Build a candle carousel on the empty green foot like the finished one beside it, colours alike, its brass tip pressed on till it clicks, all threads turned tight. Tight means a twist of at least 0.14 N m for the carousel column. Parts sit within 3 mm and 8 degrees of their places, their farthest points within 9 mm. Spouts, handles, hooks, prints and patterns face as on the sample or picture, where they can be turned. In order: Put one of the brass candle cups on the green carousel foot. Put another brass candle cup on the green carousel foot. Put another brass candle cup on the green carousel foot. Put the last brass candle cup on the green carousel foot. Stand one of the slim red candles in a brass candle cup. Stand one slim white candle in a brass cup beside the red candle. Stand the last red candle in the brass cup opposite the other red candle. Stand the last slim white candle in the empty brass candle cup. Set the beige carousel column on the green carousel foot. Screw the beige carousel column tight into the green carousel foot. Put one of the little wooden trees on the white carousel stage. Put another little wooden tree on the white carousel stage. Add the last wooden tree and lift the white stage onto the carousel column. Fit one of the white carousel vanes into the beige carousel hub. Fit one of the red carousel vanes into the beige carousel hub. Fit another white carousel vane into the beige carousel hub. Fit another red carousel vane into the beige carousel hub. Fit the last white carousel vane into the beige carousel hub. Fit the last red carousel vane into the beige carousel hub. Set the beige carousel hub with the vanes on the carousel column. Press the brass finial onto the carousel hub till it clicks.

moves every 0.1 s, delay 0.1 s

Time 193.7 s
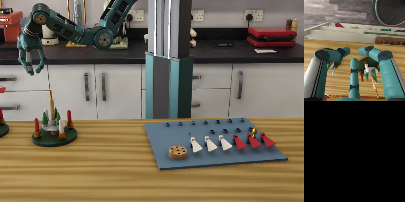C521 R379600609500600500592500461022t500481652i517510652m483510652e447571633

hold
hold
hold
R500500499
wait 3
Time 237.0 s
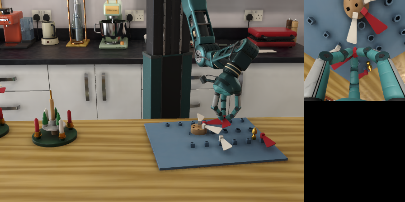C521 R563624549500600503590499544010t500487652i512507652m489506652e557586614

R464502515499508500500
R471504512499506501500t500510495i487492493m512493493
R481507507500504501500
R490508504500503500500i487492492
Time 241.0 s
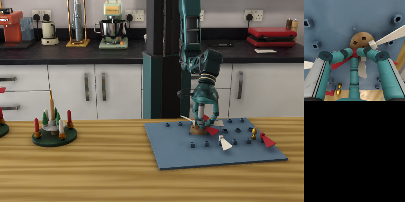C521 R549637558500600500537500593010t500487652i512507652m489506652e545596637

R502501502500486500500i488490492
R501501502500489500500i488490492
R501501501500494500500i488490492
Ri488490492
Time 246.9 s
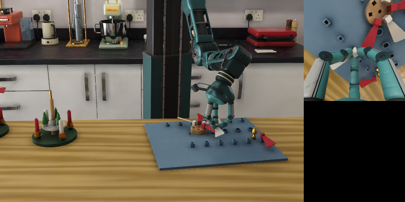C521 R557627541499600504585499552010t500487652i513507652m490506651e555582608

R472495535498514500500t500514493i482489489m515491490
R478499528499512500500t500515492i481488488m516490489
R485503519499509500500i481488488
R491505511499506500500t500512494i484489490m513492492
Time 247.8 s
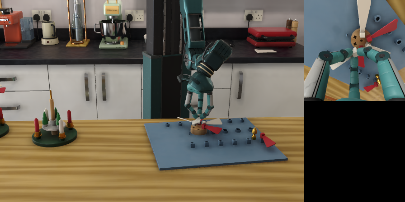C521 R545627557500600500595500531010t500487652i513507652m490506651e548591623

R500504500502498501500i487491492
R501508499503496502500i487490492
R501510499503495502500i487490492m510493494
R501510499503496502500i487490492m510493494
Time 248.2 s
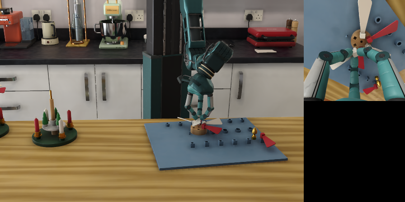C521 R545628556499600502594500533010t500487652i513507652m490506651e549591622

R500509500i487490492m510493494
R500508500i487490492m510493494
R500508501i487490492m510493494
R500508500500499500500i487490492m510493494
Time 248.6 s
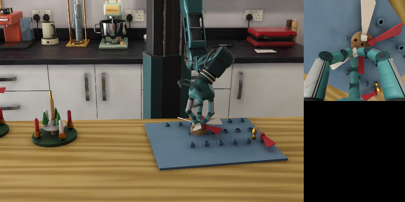C521 R545632556497600505593501537010t500487652i513507652m490506651e549591622

R500508500i487490492m510493494
R500508501t500511494i486489491m511493493
R500509501t500512493i484488490m512491492
R500511501t500514493i483487489m514490491
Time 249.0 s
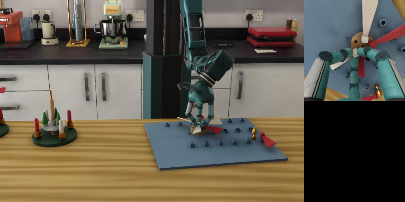C521 R545635556497600505593501538010t500487652i513507652m490506651e549591623

R500511502t500515492i482487488m515490490
R500511502i482487488m514490491
Ri482487488m514490491
Rm516491489
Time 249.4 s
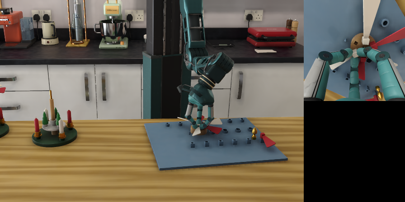C521 R545637556497600504593501538009t500487651i512507651m490506650e549591624

R500504501
R500501500
R501500499501496500500
R502499500500491500500
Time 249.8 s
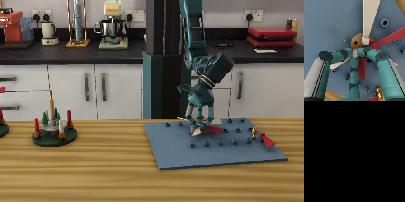C521 R545637556497600505593501538009t500487651i512507651m490506650e549591623

R503498500500487500500
R503499500500484500500t500512494i483490490m513492492
R503500500500483500500t500509495i486492492m511494494
R504500500500483500500
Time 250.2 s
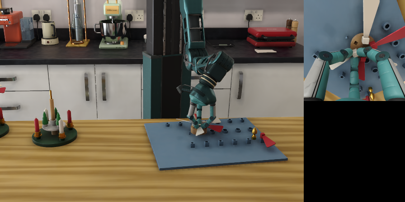C521 R546637556495600505585501553009t500487651i513507652m490506650e549592626

R504499500500483500500
R504500501500483500500
R503500501499483500500
R503500502499483500500
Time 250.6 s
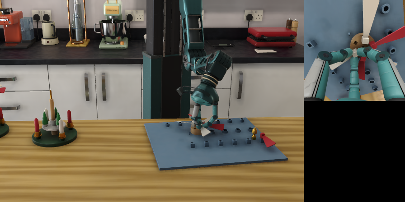C521 R547637556494600504568501573010t500487651i513507652m490506651e548594630

R503500502500483499500
R503500502500483499500
R503500502500483500500
R503500502500482500500
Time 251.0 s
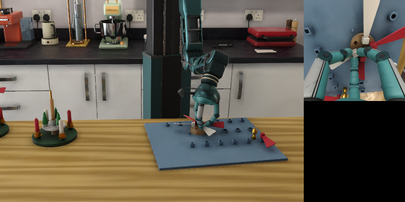C521 R549637557494600502547501588010t500487651i513507652m490506651e546595634

R503500502500482500500
R503500502500484500500
R502500502500486500500
R501501502500489500500
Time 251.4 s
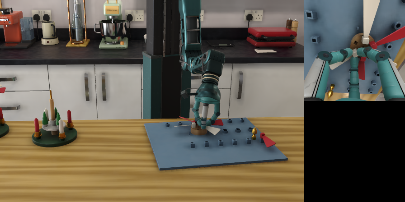C521 R550637558493600500523501597010t500487651i513507652m490506651e545596637

R501501501500494499500
hold
R501500500500500500500
hold
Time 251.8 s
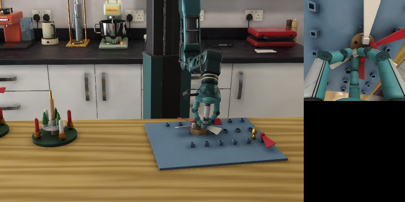C521 R550637558494600500513501599010t500487651i513507652m490506651e545596639

hold
R500500500t500508497i489493495m508495496
R500499500t500503499i496498498m503498498
Rt500499500i501500500m499500500
hold
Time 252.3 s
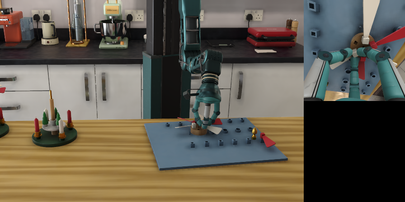C521 R550637558494600500513501599011t500486652i513507652m490506651e545596639

R500499500t500498500i501501500m499501500
Rt500498500i502501500m498501500
R500498500i501501499
R500497500m498501500
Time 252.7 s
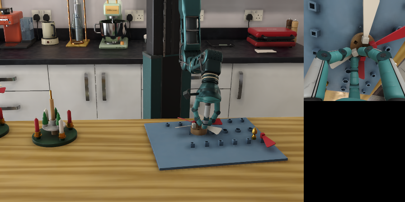C521 R551636558494600500513501599016t500483652i515509652m488507651e545596639

R501491500500501500500t500499500i501501500m497502500
R504486499500503500500t500498500m497502501
R514483495500508499500
R525484491500513499500
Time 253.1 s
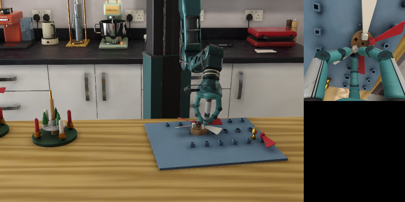C521 R552632558494600500516501599020t500482652i516509652m485509652e545596637

R535487487500516499500
R541491485500517499500
R543493484500518498500
R543495484500518498500m499501500
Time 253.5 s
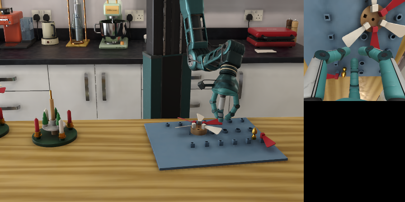C521 R567627552496600501539501592021t500481652i516509652m484509652e552593627

R543496484500518498500
R543498485499518499500
R541500486499517499500
R538502487499516498500
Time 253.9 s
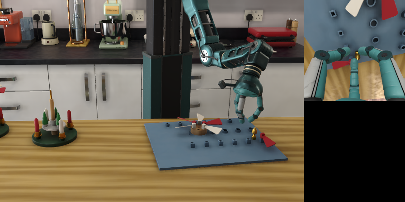C521 R586626546498600501562501578022t500481652i516509652m483510652e564585616

R532503488499514498500
R525505491500511499500
R516506494500507499500
R509506497499505499500
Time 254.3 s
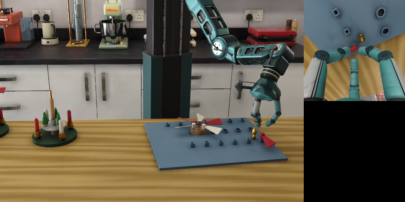C521 R598627541500600501576500565022t500481652i516509652m483510652e574575607

R503504499
hold
hold
hold
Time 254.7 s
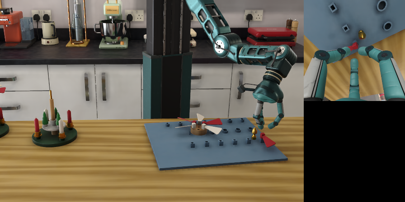C521 R600629540500600500578500562022t500481652i516509652m483510652e576573606

R500504499503500501500
R500508499505500501500
R501512499505501501500
R500516500504501501500
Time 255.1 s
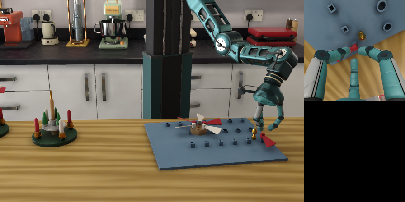C521 R600631540499600504578498562022t500481652i516509652m483510652e577570604

R500515499
R500512500501500500500
R500507500
hold
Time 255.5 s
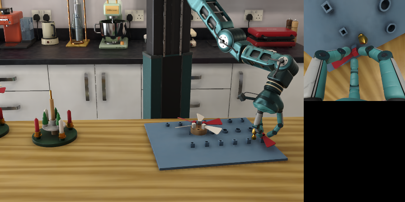C521 R600637540498600508579496562022t500481652i516509652m483510652e579566601

R500500500
hold
Rt500502500i499499500m502499500
Rt500504500i497498500m504498500
R500501500
Rt500504500i496498500m504498500
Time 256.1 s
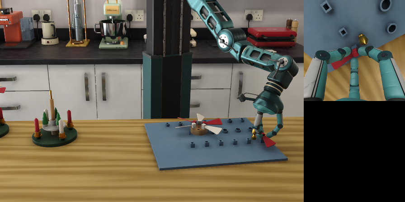C521 R600637540499600508579496562019t500483652i515509652m484509652e579566601

Rt500504500i496498500m504498500
Ri501500500m504498500
Rt500502499i495497498m504498498
Rt500508496i488493493m511494493
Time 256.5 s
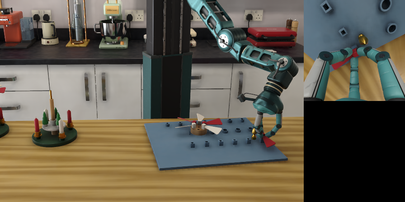C521 R600637540499600507579496562013t500486653i514508653m487507653e579566600

R500499500t500510494i484491491m514492491
R500492500i486492491m513493492
R498484500
R489478503499502500500i487492492
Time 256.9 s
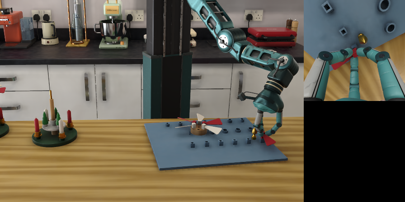C521 R600635540499600507579497562010t500487651i512507652m489506652e579567601

R477475507499505500500
R463479511499508500500t500510495i486492492m513493492
R454486514499509500500t500512494i484491491m515492491
R449491515499509500500t500513493i483490489m516491489
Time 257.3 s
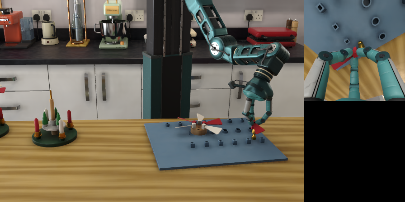C521 R588626543499600505583497555010t500487651i512507652m489506652e572575606

R449494515499508500500t500514492i482489488m517490488
R449496515498508500500m517490489
R450498514498508501500
R452499514499508501500
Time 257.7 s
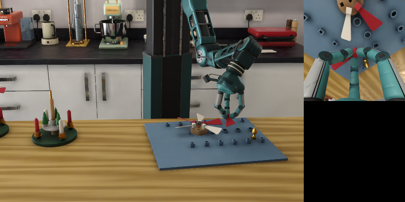C521 R566623550501600502590498544010t500487651i512507651m489506651e560585614

R456501513499508501500
R462504511499507501500t500511495i485490491m514492492
R470506508499505501500t500509496i488492493m511494494
R481507505499504500500i488492493
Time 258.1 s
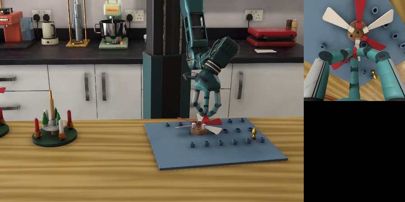C521 R549624555500600501594500534010t500487651i512507651m489506651e551590620

R490508503i488492493
R496505502500501501500i488492493
hold
hold
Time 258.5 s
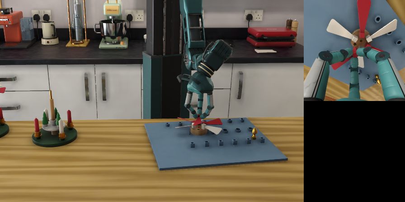C521 R544627557500600500595500531010t500487652i512507652m489506651e549591623

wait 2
R500500499
Ri488492493
Ri488492493
R500499500i488491493
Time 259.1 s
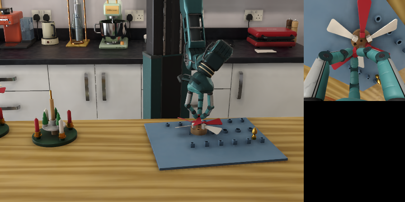C521 R545627556500600500595500531010t500487652i512507652m489506651e549591623

Ri488491493
Ri488491493
R500504500i488491493
R500511500i488491493
